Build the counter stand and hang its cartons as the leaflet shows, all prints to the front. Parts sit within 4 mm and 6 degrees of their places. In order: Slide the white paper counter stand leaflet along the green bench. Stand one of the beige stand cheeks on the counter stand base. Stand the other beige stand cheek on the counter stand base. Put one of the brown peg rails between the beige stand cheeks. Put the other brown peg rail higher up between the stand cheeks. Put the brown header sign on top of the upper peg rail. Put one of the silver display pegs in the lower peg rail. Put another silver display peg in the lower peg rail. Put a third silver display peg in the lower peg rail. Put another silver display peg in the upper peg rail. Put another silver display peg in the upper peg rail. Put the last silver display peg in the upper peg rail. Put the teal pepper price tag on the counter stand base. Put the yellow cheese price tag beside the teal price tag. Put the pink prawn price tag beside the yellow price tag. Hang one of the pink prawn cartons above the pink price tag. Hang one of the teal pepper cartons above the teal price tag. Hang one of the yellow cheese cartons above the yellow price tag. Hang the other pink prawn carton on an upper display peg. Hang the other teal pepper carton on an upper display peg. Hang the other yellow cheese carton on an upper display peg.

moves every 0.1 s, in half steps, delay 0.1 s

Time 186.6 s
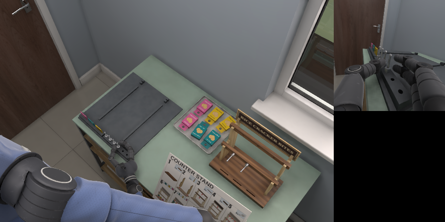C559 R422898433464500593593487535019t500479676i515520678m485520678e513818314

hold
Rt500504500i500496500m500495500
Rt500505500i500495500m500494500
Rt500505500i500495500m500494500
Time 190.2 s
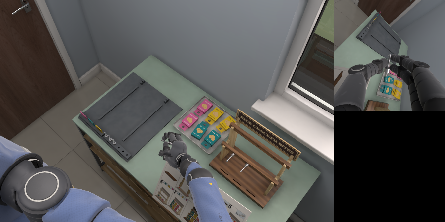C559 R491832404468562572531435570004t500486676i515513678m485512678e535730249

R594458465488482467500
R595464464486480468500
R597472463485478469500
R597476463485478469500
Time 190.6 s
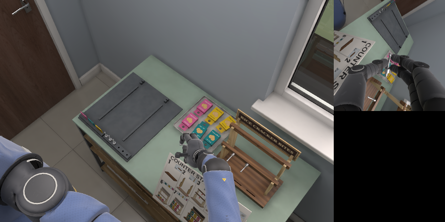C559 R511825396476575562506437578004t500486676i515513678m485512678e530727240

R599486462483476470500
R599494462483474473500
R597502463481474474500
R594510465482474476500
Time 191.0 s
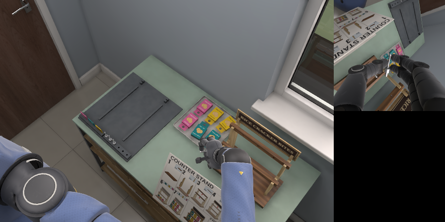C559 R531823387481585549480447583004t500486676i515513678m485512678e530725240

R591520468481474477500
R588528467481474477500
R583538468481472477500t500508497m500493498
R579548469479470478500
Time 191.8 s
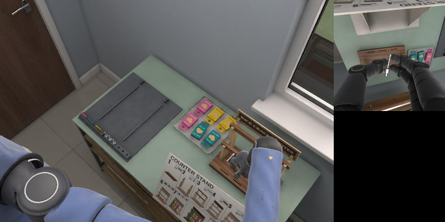C559 R567842373493598519436481574004t500486676i515513678m485512679e538727257

R563576478480472483500e526498573
R559574482482476486500e522496571
R553568491486482488500e519506566
R539562499490488490500e514516556
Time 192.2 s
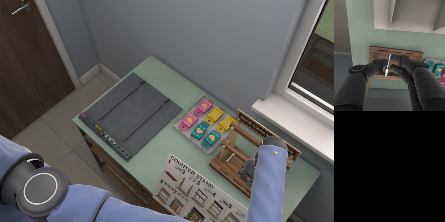C559 R580858368500600506422496562004t500486676i515513678m485512679e543728269

R522546506e511514544
R512534509
R504518505
R500504503
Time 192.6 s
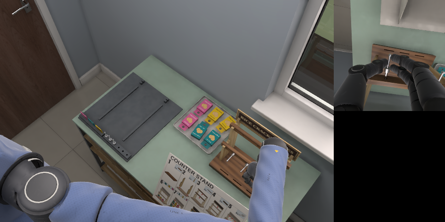C559 R585868369502600502420500560004t500486676i515513678m485512679e545730278

hold
hold
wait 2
R496494501
hold
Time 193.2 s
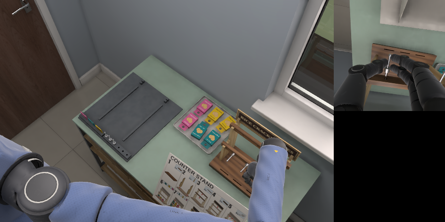C559 R585868369503600503420501560004t500486676i515513678m485512679e545731279

hold
hold
R500496500
R501492502498498501500
R504492505497498502500
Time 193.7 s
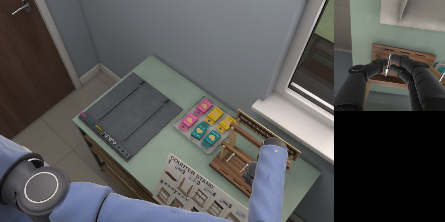C559 R585868369503600503420501559004t500486676i515513678m485512679e545731279

R506492508
R506494508
R505496506
R505496506
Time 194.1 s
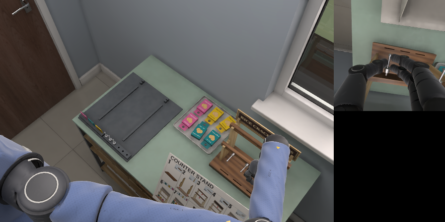C559 R587867371502600501419500559004t500486676i515513677m485513679e546731282

R506496508
R504496509
R504496509
R502496506
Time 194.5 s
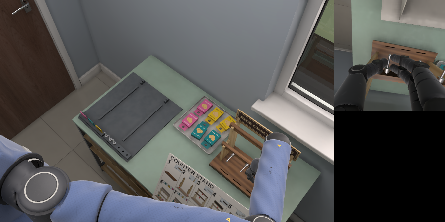C559 R588867373502600501419500559004t500486676i515513678m485513679e547731284

hold
hold
Rt500506498i500497499m500495498
Rt500502499i500499499m500498499
Rt500499500i500501500m500501500
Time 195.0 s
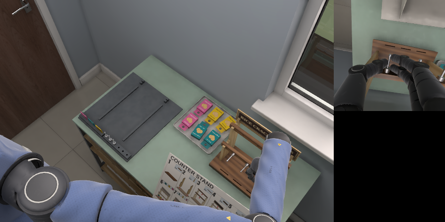C559 R589867373502600501419501559004t500486676i515513678m485513679e547731285

Rt500498500i500502500m500502500
Rt500497500i500503500m500503500
Rt500496500i500504500m500504500
Rt500495500i500505500m500506500
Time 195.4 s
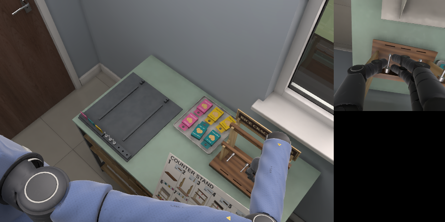C559 R589867373502600501419501559009t500483677i515515678m485515679e547731285

hold
hold
hold
Ri500501501
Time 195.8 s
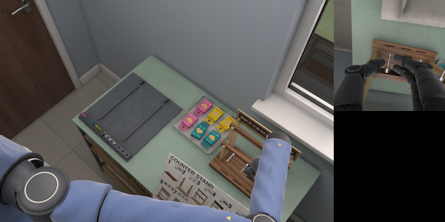C559 R589867373502600501419501559020t500478677i515520678m485520678e547731285

Rm500500499
Ri500501500
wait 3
R494478495i500499500
R487456490
R471436477500502500500
R453428470502504503500
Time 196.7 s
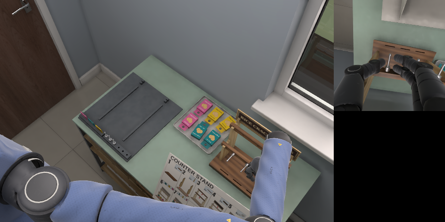C559 R588863372502600501419501559019t500478677i515520678m485520678e546730282

R432434483508514507500
R415442506512522513500
R408452523515526516500
R408458531517528517500
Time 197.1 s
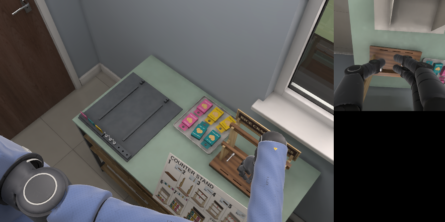C559 R575850370498600507425494566019t500478677i515520678m485520678e543727269

R407460532519530519500
R405458530519530519500
R405458530521530519500
R405462530520530520500
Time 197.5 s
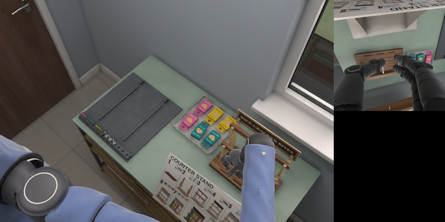C559 R556841377491597521442478578019t500478677i515520678m485520678e539727259

R404466531518528521500
R402470533518528521500
R402472533518528521500
R399476532519526523500
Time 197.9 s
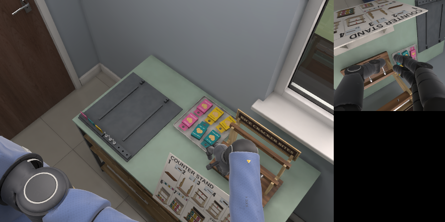C559 R537834384485592536463461584019t500478677i515520678m485520678e535726250

R399482532518526524500
R399486532517526527500
R399490535517526527500
R399494535517524527500
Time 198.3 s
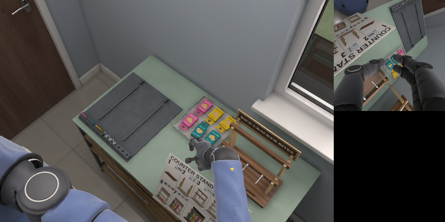C559 R517830391479584550487447584019t500478677i515520678m485520678e533726245

R399498532516522528500
R399502532515522531500
R402510533515522531500
R404518531515522531500
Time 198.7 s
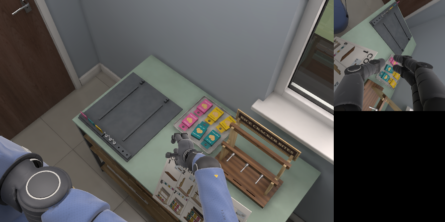C559 R496830399473573563512438578019t500478677i515520678m485520678e533728245

R405526530515520531500e518518534
R407532529514518532500e521522549
R414540529514516532500e524530559
R416550527513516535500
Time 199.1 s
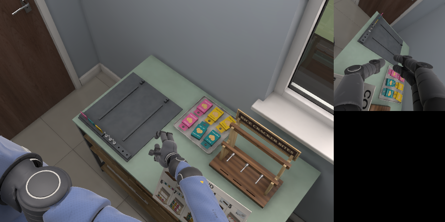C559 R477835407468560573536436568019t500478677i515520678m485520678e537732254

R417556526512514536500
R421562524512514536500
R422568523512512536500
R424574522512512536500e506596595
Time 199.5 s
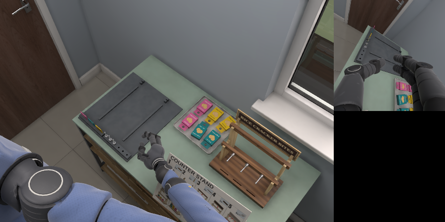C559 R461846413463545581558443558019t500478677i515520678m485520678e542743270

R425576523512512536500
R427578522511510534500
R427580522511510534500
R425578523512512536500e459632573
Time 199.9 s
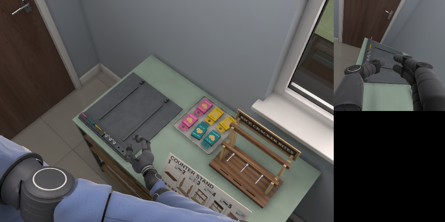C559 R446861418459529587575457550019t500478677i515520678m485520678e541765290

R424578522512512536500e446636568
R425578523511510534500e436636558
R428578524509510533500e427632546
R433576524509510528500e423622540
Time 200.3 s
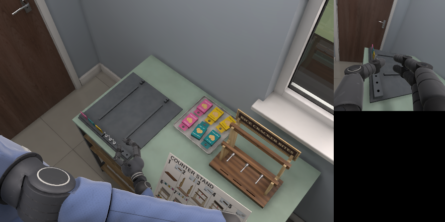C559 R431877424460512591587474542019t500478677i515520678m485520678e531792304

R447570526505508521500e428600534
R462564526502506513500e441576528
R475552523502504506500
R484538519
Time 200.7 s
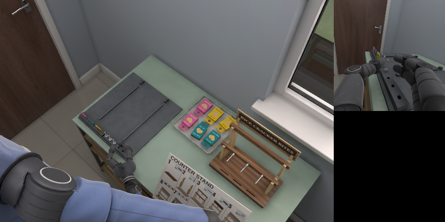C559 R421892430463501593592487536019t500478677i515520678m485520678e517813312

R493520510
hold
R497500500
hold
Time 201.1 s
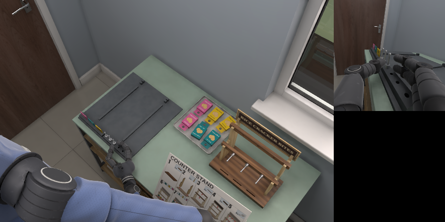C559 R419897432464500593593487536019t500478677i515520678m485520678e513818314

hold
hold
R494500512
R488500524
R483502530
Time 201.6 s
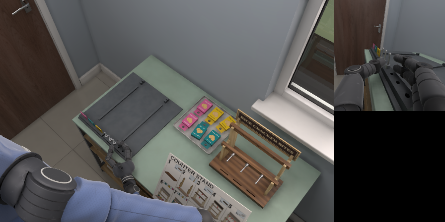C559 R419898433464500593593487536019t500478677i515520678m485520678e513818315

R485502526e492506523
R492500516
hold
R496500498
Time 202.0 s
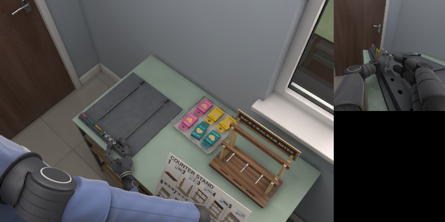C559 R417898439464500593593487536019t500478677i515520678m485520678e511820319

hold
R497498500
hold
hold
hold
